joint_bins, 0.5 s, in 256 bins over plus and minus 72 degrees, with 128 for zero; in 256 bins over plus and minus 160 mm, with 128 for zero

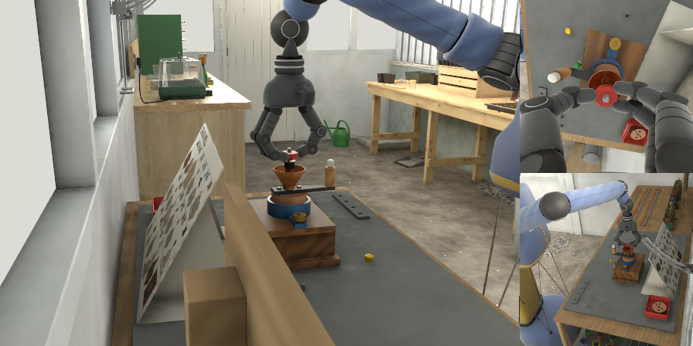R joints 120 25 -113 98 -77 25 157, 784 -91 224, 0 0 -100, 100 6 0, 23, tips 0 -26 159, 15 19 160, -15 19 160. Torso joints 594. Base. Camera 1203 888 487, -33 -91 -27, -94 34 -1

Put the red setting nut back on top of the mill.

132 127 121 129 134 131 71 63 128 121 129 128 137 129 128 138 129 128 128 128 128
